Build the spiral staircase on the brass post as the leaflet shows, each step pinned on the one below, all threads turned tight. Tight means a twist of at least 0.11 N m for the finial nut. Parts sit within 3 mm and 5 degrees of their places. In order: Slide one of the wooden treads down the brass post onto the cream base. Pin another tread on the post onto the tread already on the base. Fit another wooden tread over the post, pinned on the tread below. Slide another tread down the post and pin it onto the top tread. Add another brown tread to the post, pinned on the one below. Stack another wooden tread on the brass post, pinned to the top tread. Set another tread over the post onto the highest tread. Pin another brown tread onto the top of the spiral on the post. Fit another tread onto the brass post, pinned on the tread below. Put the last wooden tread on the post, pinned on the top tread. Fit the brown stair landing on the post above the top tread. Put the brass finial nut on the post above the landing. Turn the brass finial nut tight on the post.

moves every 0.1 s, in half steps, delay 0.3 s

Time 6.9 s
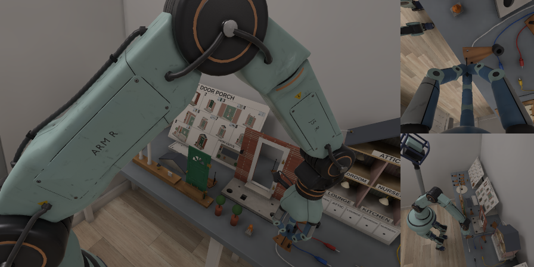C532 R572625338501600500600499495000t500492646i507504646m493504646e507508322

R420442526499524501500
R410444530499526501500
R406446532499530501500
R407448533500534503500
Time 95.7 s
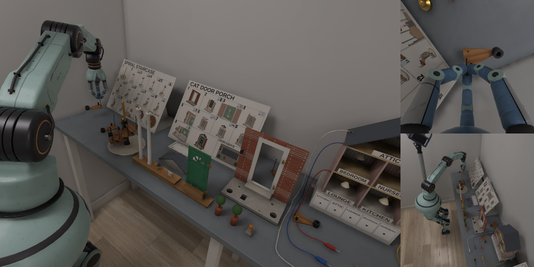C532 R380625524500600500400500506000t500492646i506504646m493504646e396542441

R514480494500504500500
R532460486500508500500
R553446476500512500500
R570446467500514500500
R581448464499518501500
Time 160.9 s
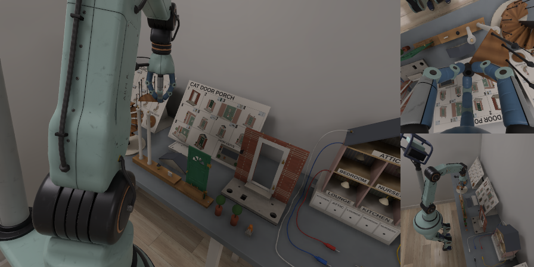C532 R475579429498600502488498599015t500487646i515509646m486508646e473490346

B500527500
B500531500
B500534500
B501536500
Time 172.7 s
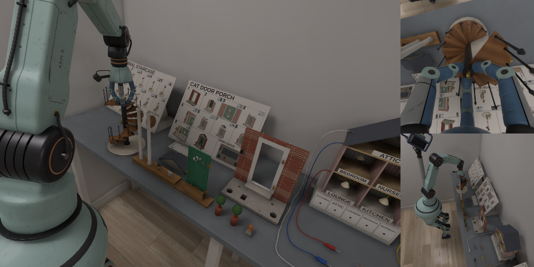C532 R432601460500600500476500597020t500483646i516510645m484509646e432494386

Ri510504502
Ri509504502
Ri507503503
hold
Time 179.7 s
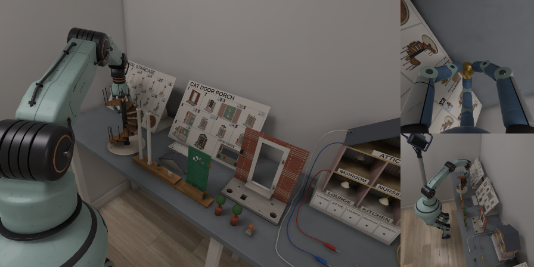C532 R413636510500600500400500507019t500482646i515509647m485509647e421542429

R525398482499486501500
R536400474500476500500
R549408463500464500500
R560418455499454501500
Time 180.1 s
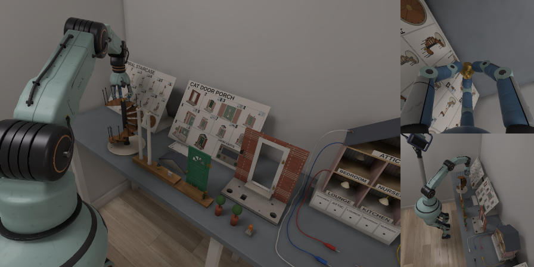C532 R416617509500600500400500502019t500482646i515509647m485509647e423532424

R564428448497444500500
R561434442499436499500
R549436434500432500500
R536434424500432500500
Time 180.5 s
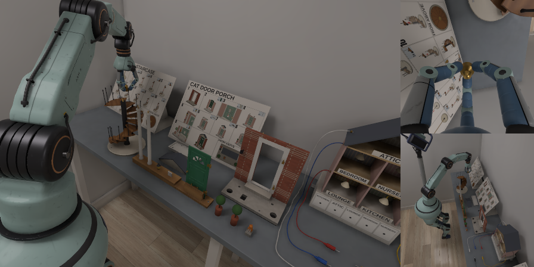C532 R427598501499600500404499473019t500482646i515509647m485508646e429517414

R519434419499434499500
R502438414499434499500
R489448410497432500500
R482466408497436500500
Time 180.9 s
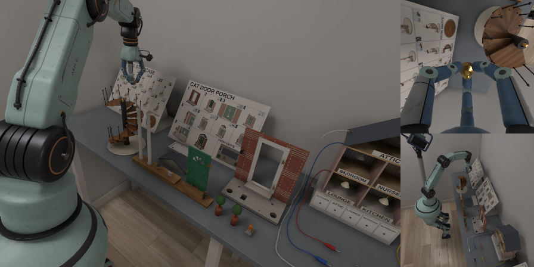C532 R437584486500600501428500430019t500482646i515509647m485508646e433503398

R483514423499450501500
R486558442499468501500
R492570470497484500500
R497558489
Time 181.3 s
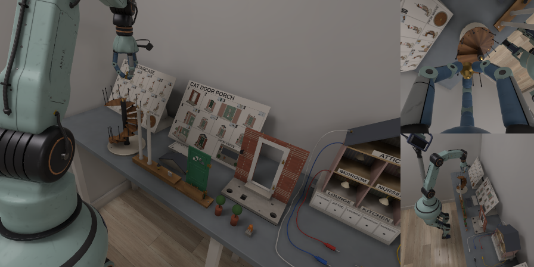C532 R435575466500600501469501405019t500482646i515509647m485508646e432492381

R499532499
R499510499500500500500
R500500500
hold
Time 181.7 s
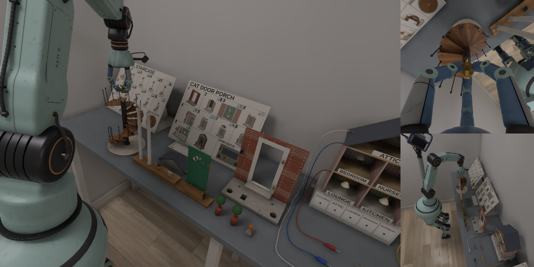C532 R434589460499600499479499402019t500482646i515509647m485508646e432492381

hold
hold
R497506500
R494512500501502499500
R494516500
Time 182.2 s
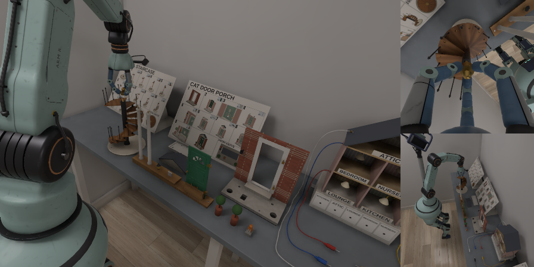C532 R434589460499600500479499402019t500482646i515509647m485508646e432492381

R494514500
R497514500
R499514499
R500512500
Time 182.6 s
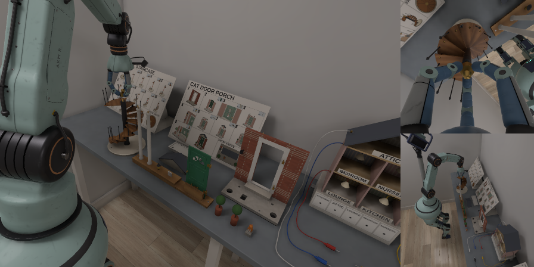C532 R433592460500600500478500402019t500482646i515509647m485508646e432493382

R500510500
R500510500
R500508500
R500508500
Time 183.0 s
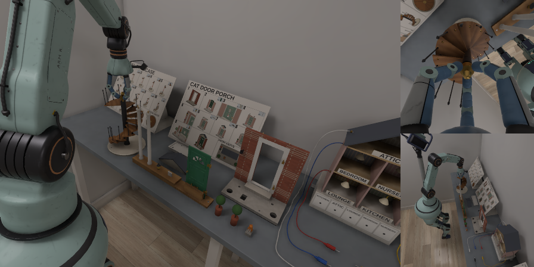C532 R432594460500600500478500402019t500482646i515509647m485508646e432493383

R500506500
hold
Ri486491492m514493493
hold
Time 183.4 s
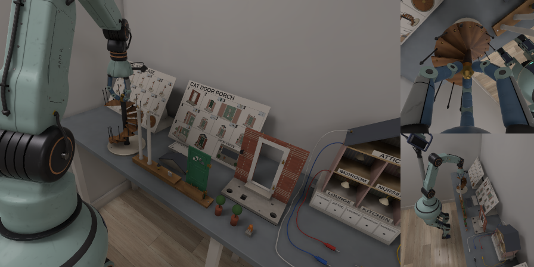C532 R432596460500600500478500402019t500483646i515509647m485509647e432493384

hold
R500502500500544500500
R499502501500588500500
R499502501500604500500
R499502501501604501500
R499502501500602500500
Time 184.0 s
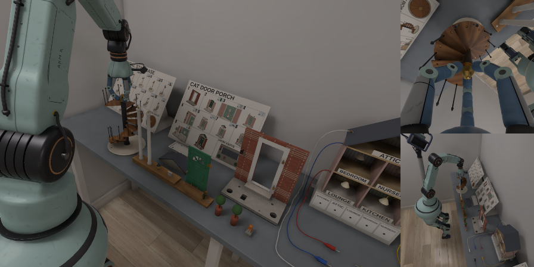C532 R432596460500600500449500414019t500483646i515508647m485509646e432493384

R499502501500604500500i484493491m512492493
R497502503500604500500
R497502503500604500500
R499502504500602500500
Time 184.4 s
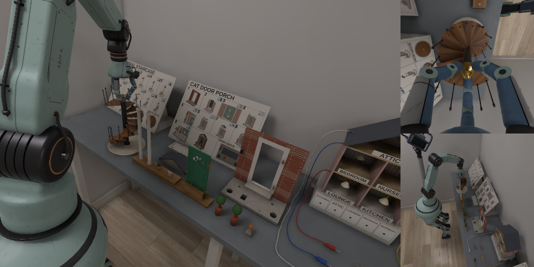C532 R432596460500600500403500474019t500482646i516508647m486509646e432494384

R499502504501604501500
R499502504501606501500
R499502504500606500500i484495493m511493495
R499502504500604500500
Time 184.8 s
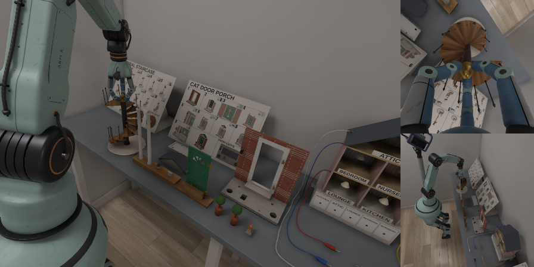C532 R432596460500600500413500550019t500481646i516507646m486508646e432494384

R500502506501602501500
R502502504501604501500
R502502504500604500500
R502502504500606500500t500512495i486494493m513494494
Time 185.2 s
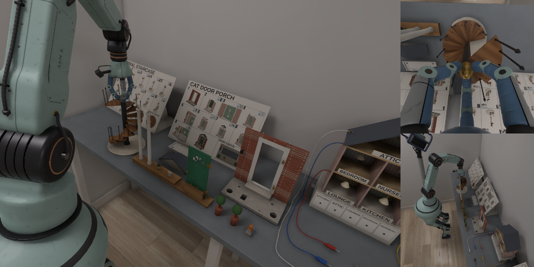C532 R432596460500600500465500594019t500481646i514508646m485507646e432494384

R502502504500604500500
R502502504503604500500
R502502504503604500500
R502502504500604500500
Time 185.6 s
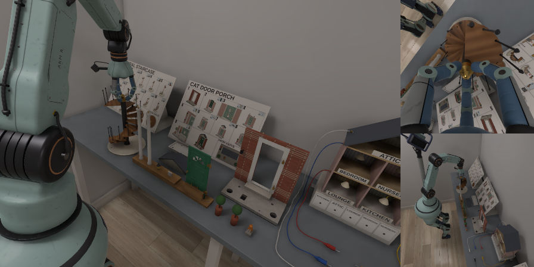C532 R432596461500600500549500587019t500481646i514508646m484507647e432494384

R503504503500604500500
R503502503503604500500
R501502501503604500500i488494494m515494493
R501504501500604500500
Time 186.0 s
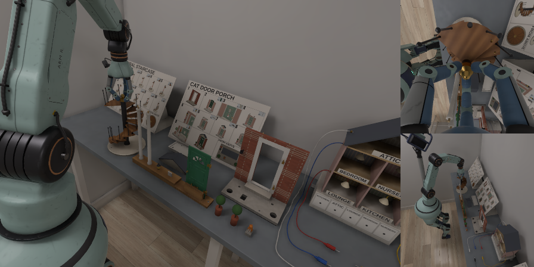C532 R433596460500600500596500528019t500481646i514508646m484507647e432494384

R501502501500604500500
R501502501500604500500
R501504501500604500500
R501504501500606500500
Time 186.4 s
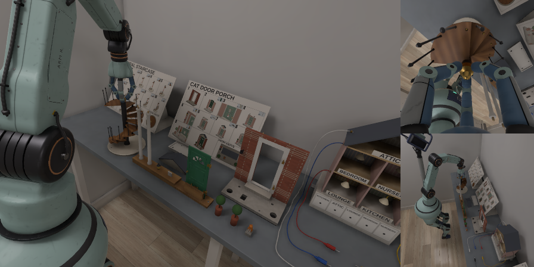C532 R432596460500600500588500452019t500482646i514508646m484508647e432494384

R501502501501598499500
R501502501501560499500
R501504501500522500500
Ri487492493
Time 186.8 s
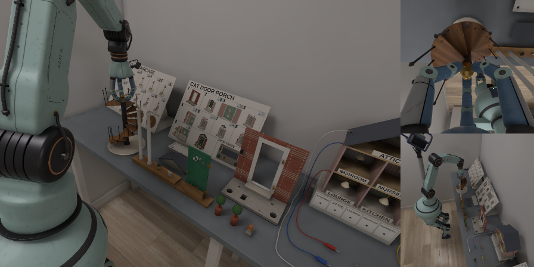C532 R432596460500600500531500405019t500482646i514509647m484509647e432494384

hold
Rt500508496i490494495m511494495
Rt500503499i497498499m504498499
Rt500499500i501501500m499501500
Rt500497500i503502500m497502500
Rt500495500i504502500m496502500
Rt500494500i506503500m495503499
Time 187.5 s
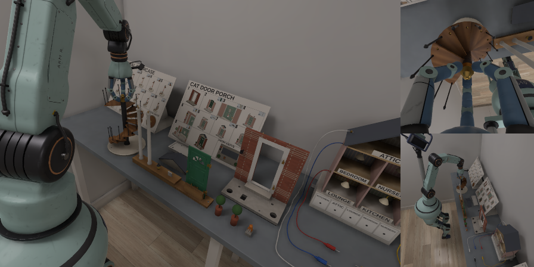C532 R432596460500600500521500402021t500482646i515509647m484509647e432494384

Rt500497500i504502500
Rm499501499
R500498500500492500500
R500500500500456500500
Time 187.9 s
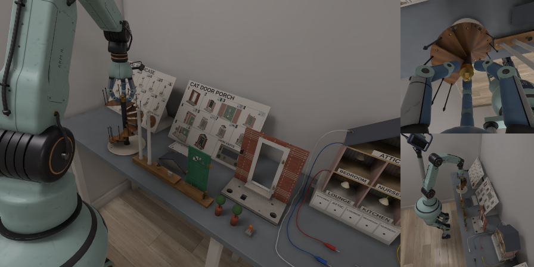C532 R433597460500600500521500402031t500476646i519512647m480512647e432494384

R499500501500418500500
R499502501500400500500
R500502500500396500500i500499500
R500500500500396500500
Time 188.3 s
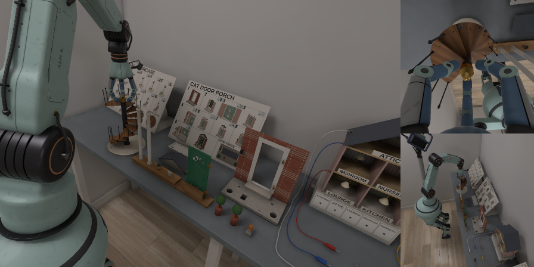C532 R433597460500600500542500409032t500476646i521513647m479512646e432494384

R500500500500394500500
R500500500500396500500
R500502500500396500500
R500502500500396500500
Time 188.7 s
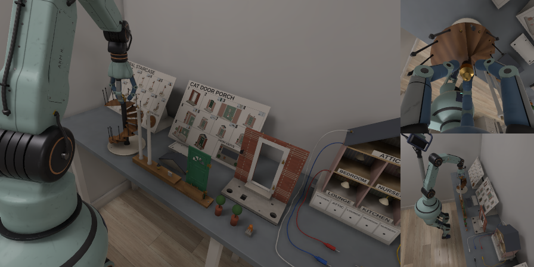C532 R432597460500600500594500465032t500476646i521512647m479512646e432494384

R500502500500396500500
R500500500500396500500
R500500500500396500500
R500500500500394500500
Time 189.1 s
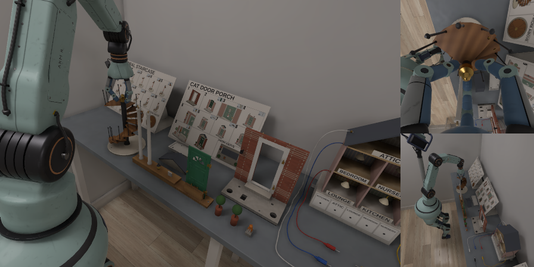C532 R432597460500600501587500550032t500476646i521512647m479512646e432494384

R500502500499394499500
R500502500499394499500
R500500500500396500500
R500500500500398500500
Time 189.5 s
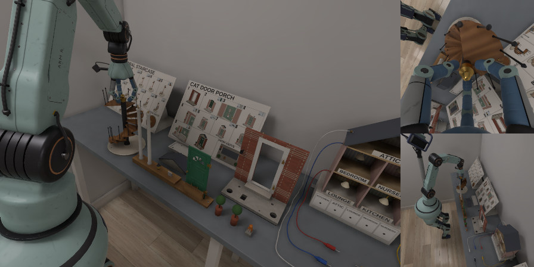C532 R432597460500600501526499597032t500476646i521512647m479512646e432494384

R500500500500398500500
R499502501500396500500
R499502501500396500500
R500502500499396499500
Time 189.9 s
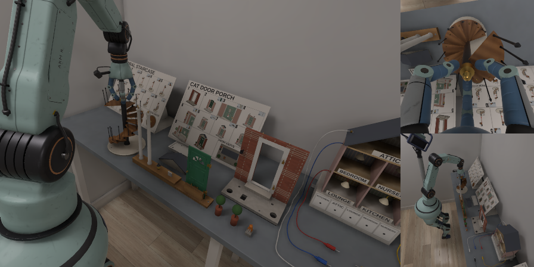C532 R432598460500600501451499587032t500476646i521512647m479512646e432494384

R500500500499394499500
R500500500500396500500
R500500500500396500500
R500500500500396500500
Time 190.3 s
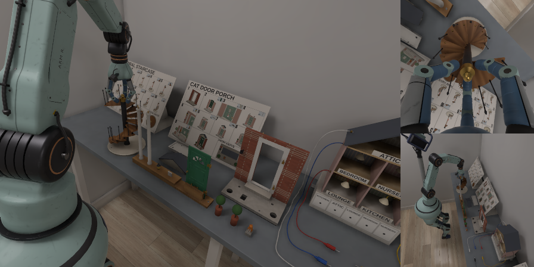C532 R432598461500600500404500527032t500476646i521512647m479512646e432494385

R500502500500396500500
R500502500500396500500
R500502500500396500500
R500500500500396500500
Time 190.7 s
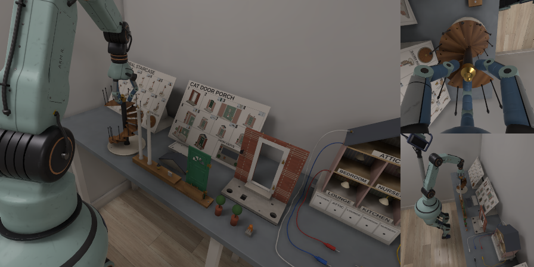C532 R432598461500600500413500451032t500476646i521512647m479512646e432494385

R500500500500402500500
R500500500500440500500
R500500500500478500500
hold
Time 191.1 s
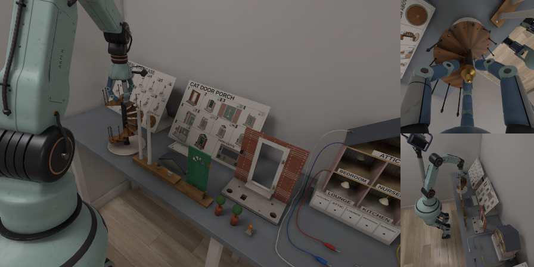C532 R432598461500600500470500405032t500476646i521512647m479512646e432494385

Rt500504500i495498500m504498500
hold
Rt500504500i495497499
Rt500504500i498498499m504498500
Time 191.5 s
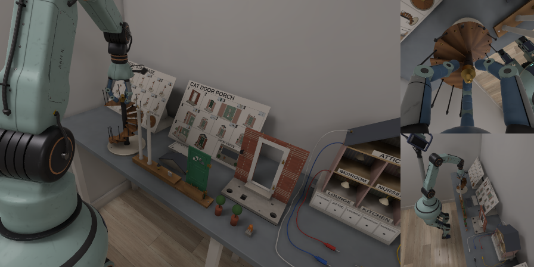C532 R432598461500600500480500402031t500477646i520511647m480512646e432494385

Rt500504500i500500499m504498500
Rt500504500m499500500
Rt500500501i499500500m501499500
Rt500503498i493496497m506496497
